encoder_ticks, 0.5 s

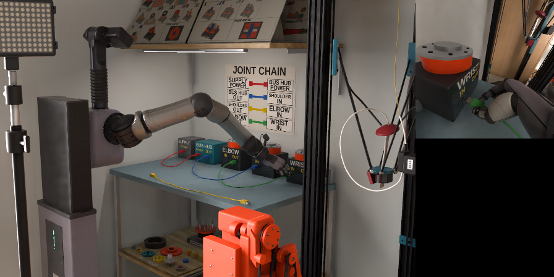R joints 125 43 12 79 63 42 -19, 613 -464 906, 63 -3 -78, -6 -100 -1, 4, tips 14 27 105, 14 50 105, 5 37 53, -8 36 47. Torso joints 734. Base. Camera -1001 -1725 1401, 67 72 -17, 73 -68 0
3471,2541,2190,2947,2763,2531,1834,4,14,27,105,14,50,105,5,37,53,-8,36,47,734,0,0,2048

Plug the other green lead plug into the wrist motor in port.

3431,2518,2212,2887,2807,2520,1801,0,16,42,100,15,36,100,5,37,54,-8,36,47,734,0,0,2048
